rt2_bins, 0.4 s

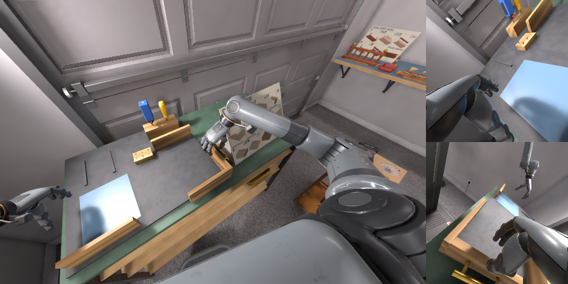R 501 -171 125, 6 0 -100, -19 98 -1, 40, tips 17 19 124, 26 75 125, 6 75 125, -15 75 121. L 438 425 120, -7 6 -100, -99 7 8, 90, tips 17 6 124, 28 -100 125, 6 -100 125, -17 -100 121. Base. Camera 123 -26 634, 62 -22 -75, -33 -94 0

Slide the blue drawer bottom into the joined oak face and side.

0 120 118 125 128 134 143 150 128 128 128 128 128 128 128 128 128 128 128 128 115 132 112 121 119 178 17 128 128 128 128 128 128 128 128 128 128 128 128 128 128 128
